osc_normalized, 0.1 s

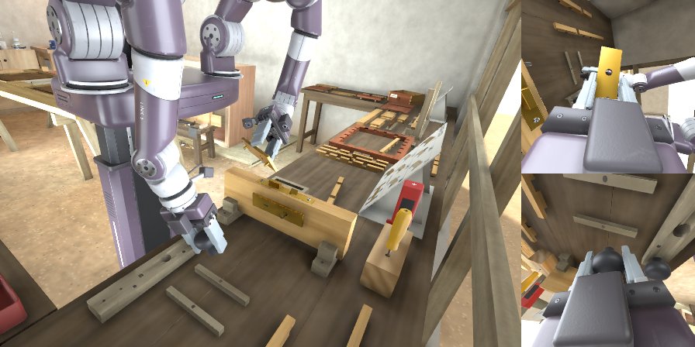R 333 -156 93, 30 27 -92, -90 -24 -37, 49. L 344 13 269, 31 -90 -31, -36 -41 84, 41. Base. Camera 655 -482 504, -48 75 -45, 82 56 7

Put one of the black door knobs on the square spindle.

[0.060, 0.048, 0.017, 0.054, -0.069, 0.071, 0.17, 0.009, 0.093, -0.030, -0.075, 0.040, 0.081, 0.34, 0.000, 0.000, 0.000]
